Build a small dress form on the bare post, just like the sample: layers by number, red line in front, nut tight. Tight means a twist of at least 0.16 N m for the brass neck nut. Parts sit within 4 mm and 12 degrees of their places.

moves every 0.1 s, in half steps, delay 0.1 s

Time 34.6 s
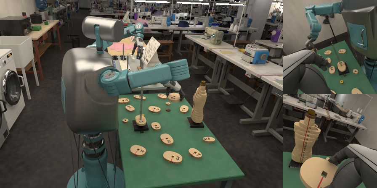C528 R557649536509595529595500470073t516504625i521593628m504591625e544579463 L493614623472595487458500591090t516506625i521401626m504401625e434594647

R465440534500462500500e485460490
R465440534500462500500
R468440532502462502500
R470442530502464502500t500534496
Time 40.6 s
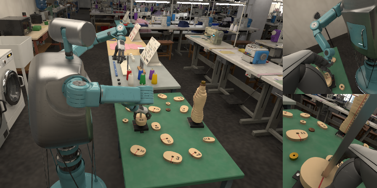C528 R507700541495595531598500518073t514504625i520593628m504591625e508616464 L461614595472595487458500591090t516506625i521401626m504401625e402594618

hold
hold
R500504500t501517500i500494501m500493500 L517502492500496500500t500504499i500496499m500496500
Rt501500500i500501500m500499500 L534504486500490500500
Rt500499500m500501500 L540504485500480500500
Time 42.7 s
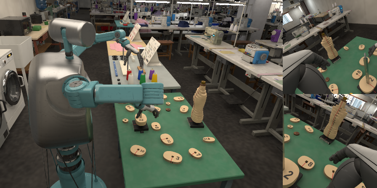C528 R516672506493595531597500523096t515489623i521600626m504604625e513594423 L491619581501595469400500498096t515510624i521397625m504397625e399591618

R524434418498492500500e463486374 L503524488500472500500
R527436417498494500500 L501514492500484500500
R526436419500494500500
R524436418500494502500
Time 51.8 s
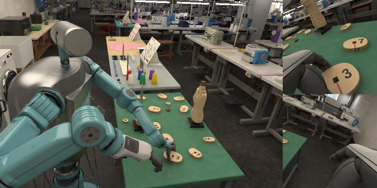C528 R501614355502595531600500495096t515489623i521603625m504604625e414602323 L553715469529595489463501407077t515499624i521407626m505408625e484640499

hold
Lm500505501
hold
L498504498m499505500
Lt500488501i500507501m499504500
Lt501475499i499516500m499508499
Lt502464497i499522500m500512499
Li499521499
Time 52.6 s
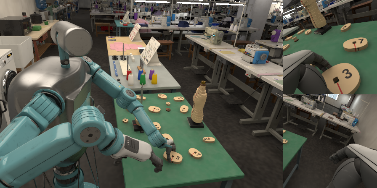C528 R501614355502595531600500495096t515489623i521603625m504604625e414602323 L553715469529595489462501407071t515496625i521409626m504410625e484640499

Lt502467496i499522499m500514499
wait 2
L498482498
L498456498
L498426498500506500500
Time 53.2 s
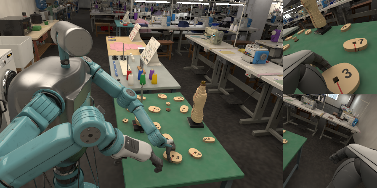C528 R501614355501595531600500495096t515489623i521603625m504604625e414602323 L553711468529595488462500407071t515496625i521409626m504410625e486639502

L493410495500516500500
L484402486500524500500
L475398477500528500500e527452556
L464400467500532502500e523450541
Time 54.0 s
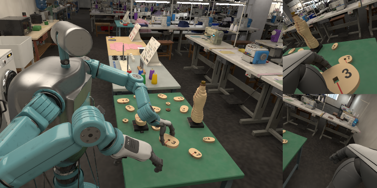C528 R501614355502595531600500495096t515489623i521603625m504604625e414602323 L540672457523595478431500428071t514496625i521410626m504410625e495622520

L444418449502532502500e509462493
L444418449502532502500e508460487
L444418449500532502500e508454483
L444420449500532500500e508436481
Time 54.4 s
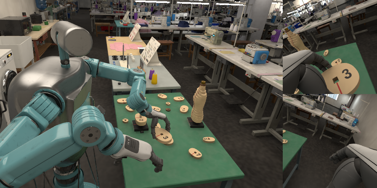C528 R501614355501595531600500495096t515489623i521603625m504604625e414602323 L528655446517595474416500446071t514496625i521410626m504410625e497614518

L446420447500532500500e507420479
L446420449500530502500e503418480
L448420451500530502500e497420477
L455426456500528502500e494426485
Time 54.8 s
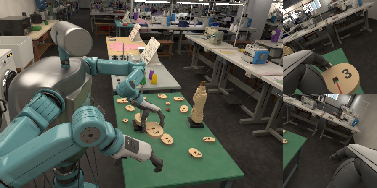C528 R501614355501595531600500495096t515489623i521603625m504604625e414602323 L516639436511595471406500466071t514496625i521410626m504410625e498597513

L462436463500524500500e492444483
L471450472500518500500e494466487
L480460479498514500500
L489478489500508502500
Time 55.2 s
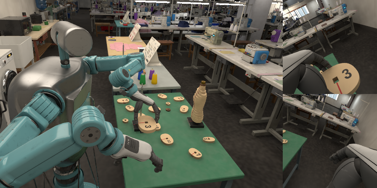C528 R501614355502595531600500495096t515489623i521603625m504604625e414602323 L509628429507595470402500479071t514496625i521410626m504410625e496588510

Lt503467496
L500500500500500500500
hold
hold
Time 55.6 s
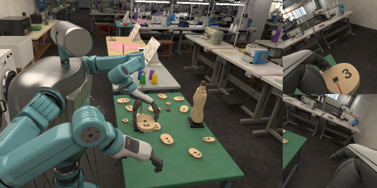C528 R501614355501595531600500495096t515489623i521603625m504604625e414602323 L509627429506595470402500481071t515496625i521410626m504410625e496588510

B500502500
B499507500
B498515500
B498523500
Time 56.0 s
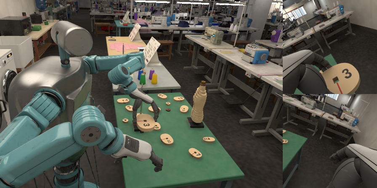C528 R501614357501595531600500495096t515489623i521603625m504604625e414602327 L509627431506595470402500481071t515496625i521410626m504410625e496588513

B497531500
B496538500
B496545500
L500498502 B496551500
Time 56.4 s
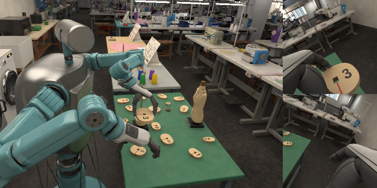C528 R500614374502595531600500495096t515489623i521603625m504604625e413602343 L508627448506595470402500481071t515496625i521410626m504410625e495588529

B495556500
B494560499
B493564499
B493567500
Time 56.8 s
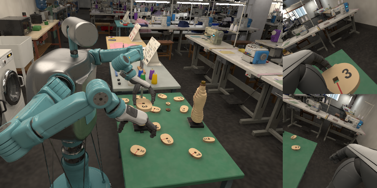C528 R499614400502595531600500495096t515489623i521603625m504604625e412602369 L507627474506595470402500481071t515496625i521410626m504410625e494588555

B493569500
B494570500
B494570500
B493569500
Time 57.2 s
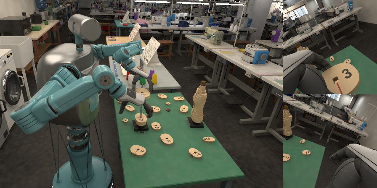C528 R498614431502595531600500495096t515489623i521603625m504604625e411602399 L506627505506595470402500481071t515496625i521410626m504410625e493588586

B493568499
B494566499
B494563500
B494558500
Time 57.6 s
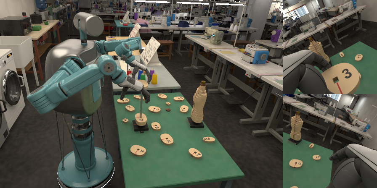C528 R496614460502595531600500495096t515489623i521603625m504604625e409602428 L504627534506595470402500481071t515496625i521410626m504410625e492588615

B495553500
B496548500
B496542500
B496535500
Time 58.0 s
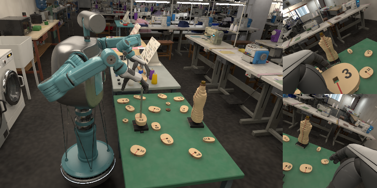C528 R495614481502595531600500495096t515489623i521603625m504604625e408602450 L503627555506595470402500481071t515496625i521410626m504410625e491588636

B497527500
B498519499
B499512499
hold
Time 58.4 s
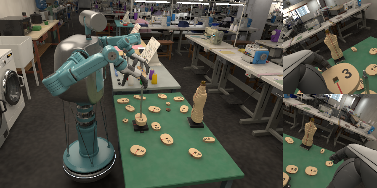C528 R495614490502595530600500494096t515489623i521603625m504604625e407602459 L503627564506595470402500481071t515496625i521410626m504410625e490588645

hold
hold
hold
hold
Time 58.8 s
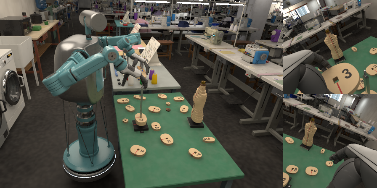C528 R495614490502595531600500494096t515489623i521603625m504604625e407602459 L503627564506595470402500481071t515496625i521410626m504410625e490588645

hold
hold
L501500494
L506500470e494490471
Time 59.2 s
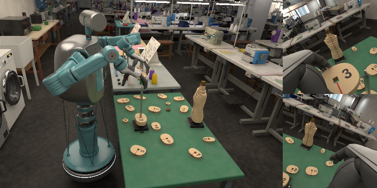C528 R495614490502595531600500494096t515489623i521603625m504604625e407602459 L503627564506595470402500481071t515496625i521410626m504410625e490588645

L511502441e485474446
L514502425e478466435
L513502427
L509504443498498500500
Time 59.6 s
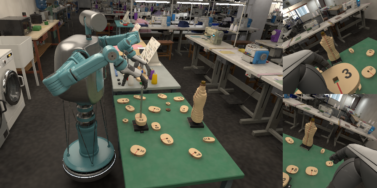C528 R495614490502595531600500494096t515489623i521603625m504604625e408602459 L505627550506595470402500481071t515496625i521410626m504410625e486583633

L507506461
L505510476
L502516488
L501526496
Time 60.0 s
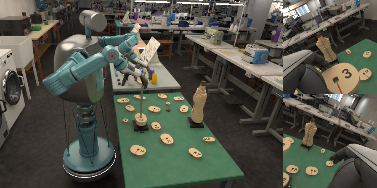C528 R495614490502595531600500494096t515489623i521603625m504604625e408602459 L506629544506595470402500480071t515496625i521410626m504410625e485585627

L500534500
L500538500
L500538500
L500538500
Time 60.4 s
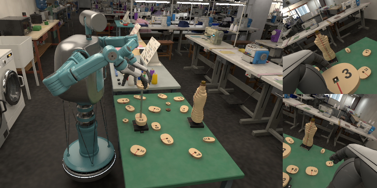C528 R495614490502595531600500495096t515489623i521603625m504604625e408602459 L506637544506595469402500480071t515496625i521410626m504410625e486590627

L500540502
L500552502e504542497
L500566500e504566497
L500586500e502592498
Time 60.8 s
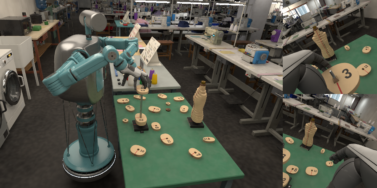C528 R495614490502595531600500494096t515489623i521603625m504604625e407602459 L506648544506595469402500480071t515496625i521410626m504410625e487598627

L500602500e496610503
L500610500e486618502
L498610500e475612503
L498610502e469602502
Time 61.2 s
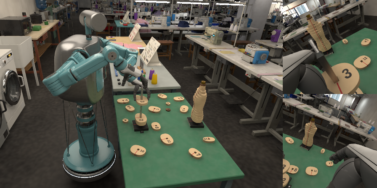C528 R495614490502595531600500494096t515489623i521603625m504604625e407602459 L506670544506595469402500480071t515496625i521409626m504410625e484621627

L500606502e464596501
L500596500e462582499
L498580500
L498556500
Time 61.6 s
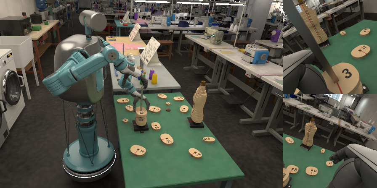C528 R495614490502595531600500494096t515489623i521603625m504604625e407602459 L506690544506595470402500480071t515496625i521409626m504410625e477638627

L500536500e486524498
L500522500e486522498
L500514500e488518498
L500508500500500500500
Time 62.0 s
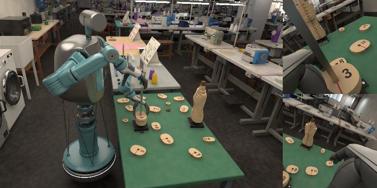C528 R495614490502595531600500494096t515489623i521603625m504604625e407602459 L507695544506595469402500480071t515496625i521409626m504410625e474642627

L498506500
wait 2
Lt500475498i499517499m501510499
Lt500492500i499506500m500504500
Lt500501500i500499500m500499500
Lt500501500i500499500
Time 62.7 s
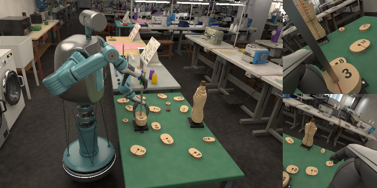C528 R495614490502595531600500494096t515489623i521603625m504604625e407602459 L507696544507595469402500480072t515497625i521409625m504409625e474643627

L500502500t500502500i500498500m500498500
Lt500502500i500498500m500498500
L500500500t500506500i500495500m500494500
Lt500510500i500493501m500490500
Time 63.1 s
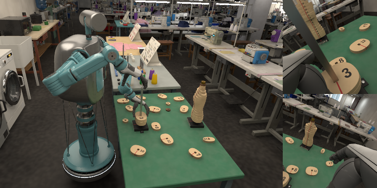C528 R495614490502595531600500494096t515489623i521603625m504604625e407602459 L506696544506595469402500480080t515500625i521405625m504406625e473643627

Lm500492500
Li500496500
L500496502
L498482514
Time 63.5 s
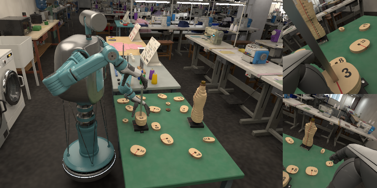C528 R495614490502595531600500494096t515489623i521603625m504604625e407602459 L506696544506595469402500480096t515509624i521398625m504398625e474643627

L495464528500502500500
L490452551500506500500
L487446571502512500500
L484438583502520500500e536478597
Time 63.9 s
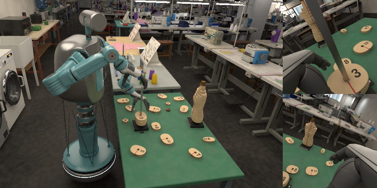C528 R495614490502595531600500495096t515489623i521603625m504604625e407602459 L504687554505595469401500484096t515509624i521398625m504398625e479642639

L481432584500528500500t500498500i500501500m500501500e535468607
L479428584500532502500t500496501e529462608
L477428584502532502500t500491502i500503501m500503500e519460607
L478426582502532502500t500501500i500501500m500501500e511456604
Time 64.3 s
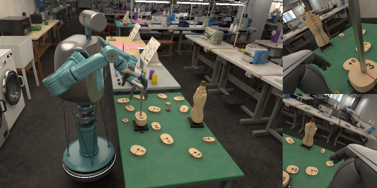C528 R495614490502595531600500495096t515489623i521603625m504604625e407602459 L500672572499595469400501505090t515505625i521399626m504399625e484635661

L476424582500532502500i500500499e503450603
L476424582500532502500t500504499
L476424582500532500500i500497499
L474426581502532500500
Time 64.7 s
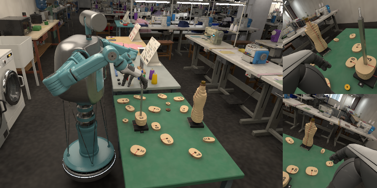C528 R495614490502595531600500495096t515489623i521603625m504604625e408602459 L495657589492595470404501528090t515507625i521403627m504400625e483625683

L474426581502532502500
L471428583500532502500
L469430585500534502500
L467434587500534502500e423444599
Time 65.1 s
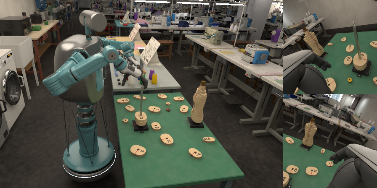C528 R495614490502595531600500495096t515489623i521603625m504604625e408602459 L488642606486595473413501549090t515507624i521403627m504400625e473614704

L467438589500532502500
L462446590500532502500
L460460590500532502500
L461478584500528502500
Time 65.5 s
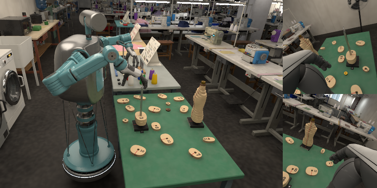C528 R495614490502595531600500495096t515489623i521603625m504604625e407602459 L480631625480595477426500567090t515507624i521403627m504400625e453605721

L462496574500524502500
L469508557500520502500
L479512542498514502500
L489508523500508502500
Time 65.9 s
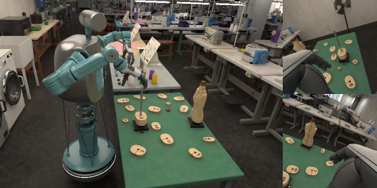C528 R495614490502595531600500495096t515489623i521603625m504604625e407602459 L474632638477595480436501577090t515507624i521403627m504400625e435602728

hold
hold
L500500500500500500500
L500500500
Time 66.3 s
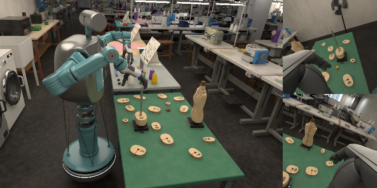C528 R495614490502595531600500494096t515489623i521603625m504604625e407602459 L473632639476595481437500578090t515507624i521403627m504400625e434602729

B501496500
B504486500
B507472500
B511459500
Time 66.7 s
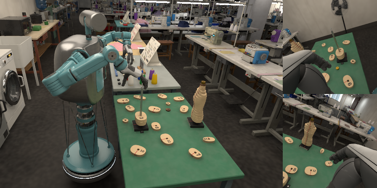C528 R496614485502595530600500494096t515489623i521603625m504604625e409602453 L474633634476595480437500578090t515507624i521403627m504400625e435602723

L501500494 B513450500
B515445501
B515444501
B514448500
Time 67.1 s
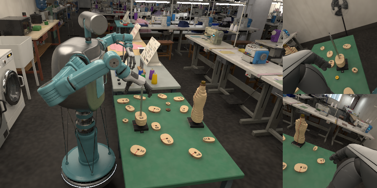C528 R501614461502595531600500495096t515489623i521603625m504604625e414602430 L479633610476595480437500578090t515507624i521403627m504400625e440602699

B512456500
B509467500
B505481500
hold
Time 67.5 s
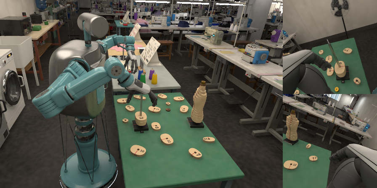C528 R504615445501595531600500495096t515489623i521603625m504604625e417602414 L483632593476595481437500578090t515507624i521403627m504400625e444602684

hold
hold
hold
hold
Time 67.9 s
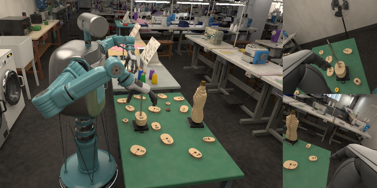C528 R504614446502595531600500495096t515489623i521603625m504604625e417602415 L483633595476595480437500578090t515507624i521403627m504400625e443602684

hold
hold
L501520510500504500500
L503544521500508500500
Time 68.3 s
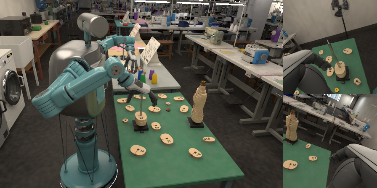C528 R504614446502595531600500495096t515489623i521603625m504604625e417602415 L483634595476595481438500578090t515507624i521403627m504400625e443602684

L503564537500510500500
L502574549500512500500
L498580560500514500500
L493582568500516500500
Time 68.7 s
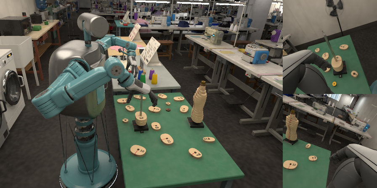C528 R504614446502595531600500495096t515489623i521603625m504604625e417602415 L483649604474595482445500584090t515507624i521403627m504400625e434601686

L485582571500518500500
L479584568502518498500
L476588561502518498500
L473592553502518500500
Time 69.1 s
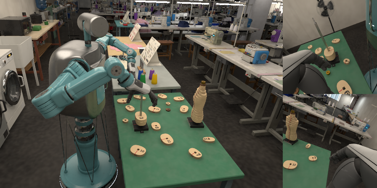C528 R504614446502595531600500495096t515489623i521603625m504604625e417602415 L479667619472595486456500590090t515507624i521403627m504400625e429598686

L470596543500516500500
L469600534500516498500
L472602527502518498500
L477600519502518500500
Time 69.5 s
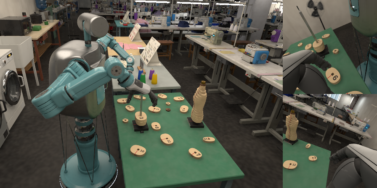C528 R504614446502595531600500495096t515489623i521603625m504604625e417602415 L473687626471595489467501594090t515507624i521403627m504400625e432603686

L482592514500514500500
L487580508500510500500
L494564503
L496548501
